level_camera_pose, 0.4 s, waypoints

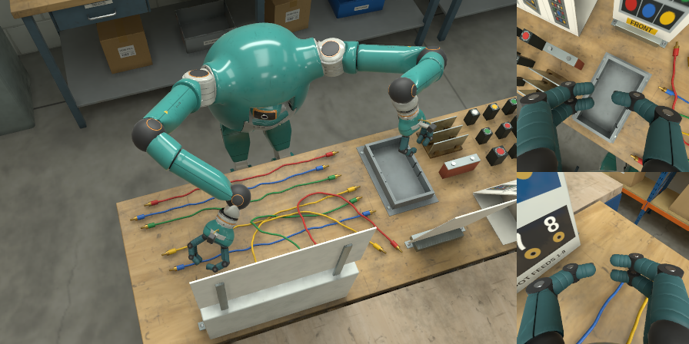R -157 1400 489, -45 62 -64, -87 -14 47, 18, tips 0 -18 130, 12 17 131, -12 17 131. L 491 1297 828, 40 89 -24, -72 15 -68, 22, tips 0 20 130, 12 -19 131, -12 -19 131. Base. Camera 2390, 0 87 50, 100 0 0
R461850372455562436413486547018t500500500i500500500m500500500 L623824457540589476428515432022t500500500i500500500m500500500 B500500500

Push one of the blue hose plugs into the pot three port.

R446856373431559458437479575018t500500499 Li500499500m500499500
